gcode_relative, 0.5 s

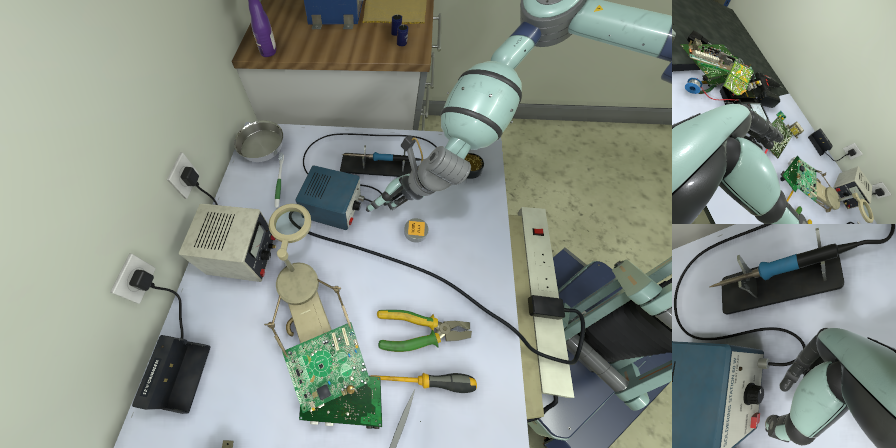R 457 -609 60, 82 -25 -52, -57 -38 -72, 18, tips 15 24 124, 15 70 125, 6 44 75, -10 41 66. L 544 55 363, 1 -96 -29, -96 -9 28, 96, tips 15 12 123, 21 -106 124, 4 -106 125, -13 -107 122. Camera 717 -281 734, -20 -44 -87, -81 58 -10

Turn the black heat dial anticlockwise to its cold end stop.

T1 G91 G1 X16.2 Y-24.0 Z-13.4 A0.3 B-0.6 C0.0 S17.8
